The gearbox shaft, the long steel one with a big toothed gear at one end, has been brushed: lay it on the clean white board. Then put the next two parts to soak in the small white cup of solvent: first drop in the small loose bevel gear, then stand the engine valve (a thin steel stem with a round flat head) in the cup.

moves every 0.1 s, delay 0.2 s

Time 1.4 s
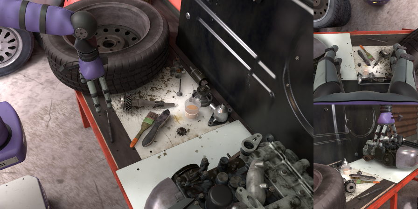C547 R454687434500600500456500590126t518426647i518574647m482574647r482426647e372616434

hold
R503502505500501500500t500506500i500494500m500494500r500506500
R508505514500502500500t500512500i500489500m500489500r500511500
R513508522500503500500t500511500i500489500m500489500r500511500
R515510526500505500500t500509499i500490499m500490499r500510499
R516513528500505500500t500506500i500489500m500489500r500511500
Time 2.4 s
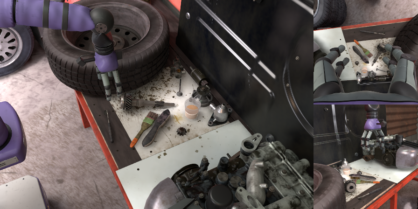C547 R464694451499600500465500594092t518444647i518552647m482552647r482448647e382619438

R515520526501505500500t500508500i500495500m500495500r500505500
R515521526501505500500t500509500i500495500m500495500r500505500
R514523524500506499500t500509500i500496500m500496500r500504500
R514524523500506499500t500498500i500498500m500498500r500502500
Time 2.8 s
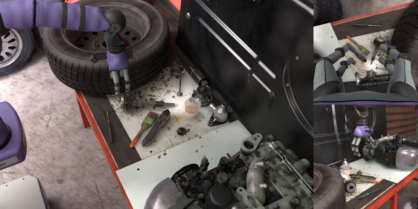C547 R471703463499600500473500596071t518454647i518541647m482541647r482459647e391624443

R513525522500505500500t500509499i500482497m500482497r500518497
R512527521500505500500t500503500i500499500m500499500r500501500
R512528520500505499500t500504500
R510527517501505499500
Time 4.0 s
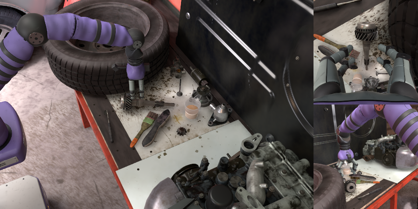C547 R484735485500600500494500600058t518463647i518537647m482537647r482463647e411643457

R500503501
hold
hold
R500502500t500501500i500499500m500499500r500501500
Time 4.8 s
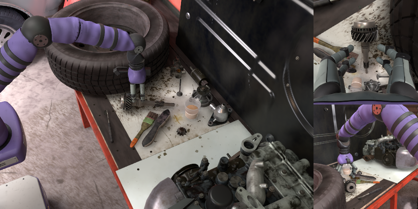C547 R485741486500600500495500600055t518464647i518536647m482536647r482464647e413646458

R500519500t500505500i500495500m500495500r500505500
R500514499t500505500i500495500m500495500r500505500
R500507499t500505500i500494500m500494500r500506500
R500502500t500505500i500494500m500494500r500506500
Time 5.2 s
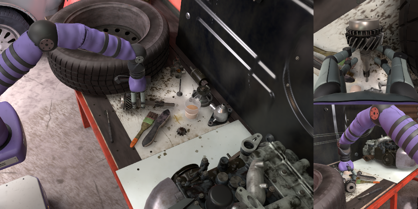C547 R485752485500600500495500600041t518472647i518529647m482529647r482471647e416650459

Rt500505500i500494500m500494500r500506500
Rt500505500i500494500m500494500r500506500
Rt500505500i500494500m500494500r500506500
Rt500501500i500498500m500499500r500501500
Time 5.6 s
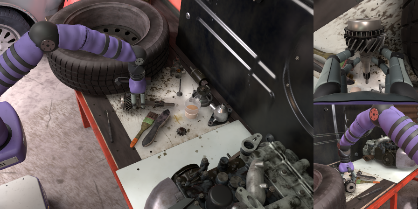C547 R485754485500600500495500600028t518478647i518522647m482522647r482478647e417651459

Rt500513495i500481492m500480492r500520492
Rt500526487i500464480m500463480r500537480
Rt500535480i500453468m500452468r500548468
Rt500533481
Ri500455470r500546470
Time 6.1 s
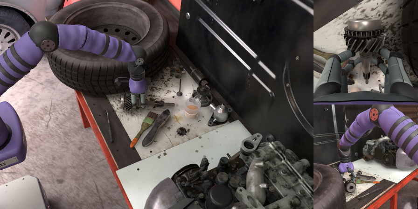C547 R485754485500600500495500600021t518481646i518519646m482519646r482480646e417651459

Rm500454470
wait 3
R499486500
R500473500
R502455498
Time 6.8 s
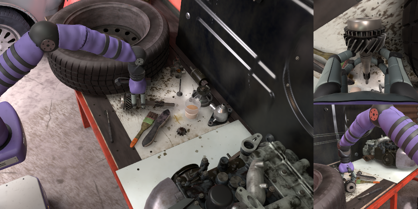C547 R485754485501600499495501600020t519482646i518518646m482519646r482481646e417651459

R503444492500499501500
R510452478499496500500
R518469463497494500500
R522485454496493501500
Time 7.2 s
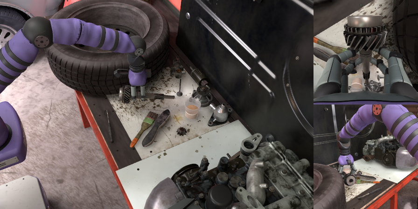C547 R486739484501600499494501600020t519482646i518518646m482516645r482484645e413645457

R524492451496492500500
R523495451496492500500
R523495451496492500500
R523495452495492500500
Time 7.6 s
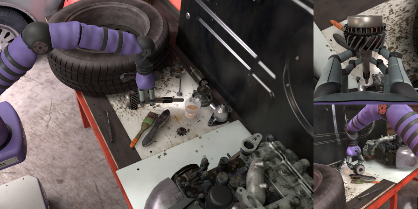C547 R495733465502600495484506599020t519482645i518518646m482516645r482484645e416646449

R523495452495492500500
R523495452496491500500
R522495451496491500500
R522495452495492500500
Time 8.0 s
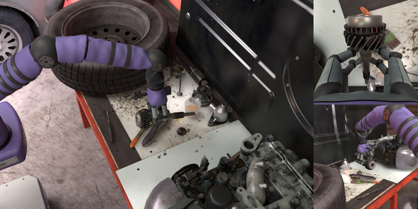C547 R506733444504599489472512595020t519482645i518519646m482516645r482484645e422653441

R522497454495492500500
R520506458496493499500
R516514465497495499500
R510520478497496500500
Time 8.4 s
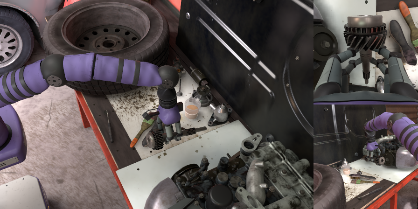C547 R517734422506598483459518590020t519482645i518519646m482516645r482484645e429664432

R505523490
R501521497
R499515499
R498505501
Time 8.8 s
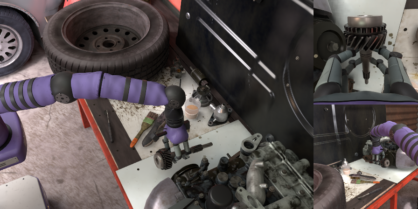C547 R522745411508598481454521586020t519482645i518519646m482516645r482484645e434675427

hold
hold
hold
hold
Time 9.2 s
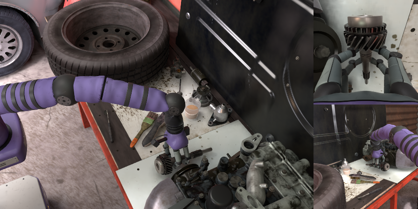C547 R522751411509598481454521586020t519483645i518519646m482517645r482484645e434677427

hold
R497493500499500501500
R497492500
hold
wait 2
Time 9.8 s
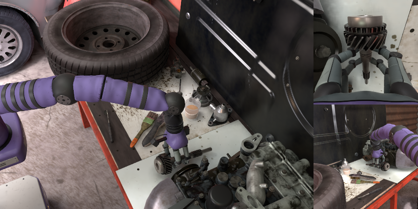C547 R522750410509598480454522586020t519483645i518519646m482517645r482484645e434676427

R498501501
R498506501
R498507500
R498502500
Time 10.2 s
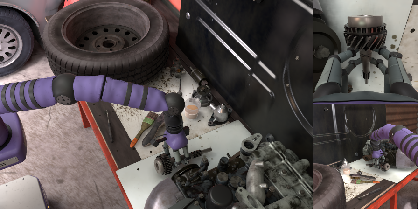C547 R522752411509598480454521586020t519483645i518519646m482517645r482484645e434677427

R498498500
hold
hold
R498500500t499517493i500474488m500475489r500524489
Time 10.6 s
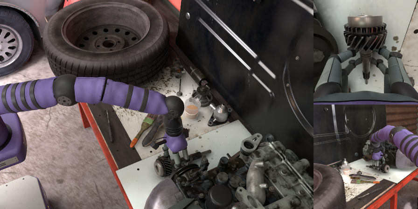C547 R522754411509598480454522586020t519483645i518519646m482516645r482484645e434678427

Rt499500500i500499500m500499500r500501500
R498499500500500501500t500499500i500501500m500501500r500499500
R498498501t500499500i500501500m500501500r500499500
R497490502t500499500i500500499m500501500r500499500
R497480504t500498499i500501499m500501499r500498499
